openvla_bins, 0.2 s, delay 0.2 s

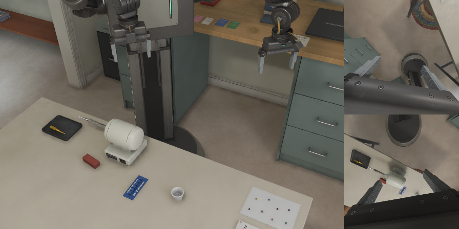R -144 -213 1363, 3 75 66, 98 -16 14, 110. L 377 -172 1370, 3 75 66, -98 16 -14, 110. Base. Camera 1876, -3 -75 -66

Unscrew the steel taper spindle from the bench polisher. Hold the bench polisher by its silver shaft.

127 129 128 129 131 130 162 124 129 128 127 131 132 162 128 128 128
